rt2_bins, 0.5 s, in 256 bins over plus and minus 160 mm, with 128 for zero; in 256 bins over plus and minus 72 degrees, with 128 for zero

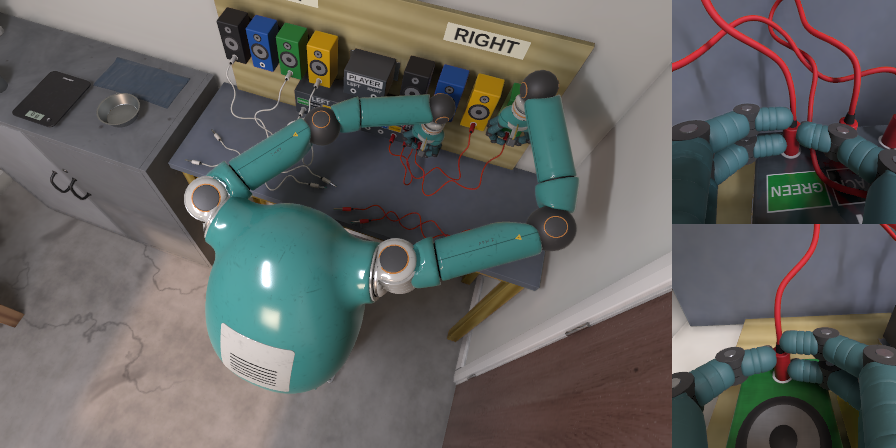R 528 -394 1105, 20 0 -98, -1 100 0, 4, tips 0 -14 130, 12 5 132, -12 10 131. L 527 -188 968, 19 9 -98, 4 99 10, 4, tips 0 17 131, 12 -2 131, -12 -5 134. Base. Camera -293 -224 1978, 43 16 -89, 36 -93 1

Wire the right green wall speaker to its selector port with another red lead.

0 128 128 128 128 128 128 255 128 128 128 128 128 128 128 128 128 135 128 128 128 128 128 255 128 128 128 128 128 128 128 128 128 128 128 128
